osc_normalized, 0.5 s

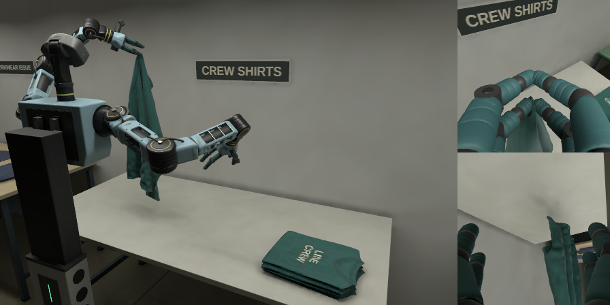R 297 -523 430, 33 54 -77, -82 57 5, 112, tips 19 -66 131, 19 66 131, -19 66 131, -19 -66 131. L 462 -49 870, 72 -56 -41, -61 -79 2, 0, tips 19 4 131, 19 -4 133, -19 -7 133, -19 6 133. Base. Camera -858 -1077 865, 87 38 -30, 40 -92 -2

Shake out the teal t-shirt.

[0.006, 0.017, -0.036, 0.012, -0.074, 0.196, -1.00, 0.000, 0.000, 0.000, 0.000, 0.000, 0.000, 0.000, 0.000, 0.000, 0.000, 0.000, 0.000, -0.006, -0.045, 0.143, -0.029, -0.074, -0.041, 1.00, 0.000, 0.000, 0.000, 0.000, 0.000, 0.000, 0.000, 0.000, 0.000, 0.000, 0.000, 0.000, 0.000, 0.000, 0.000]
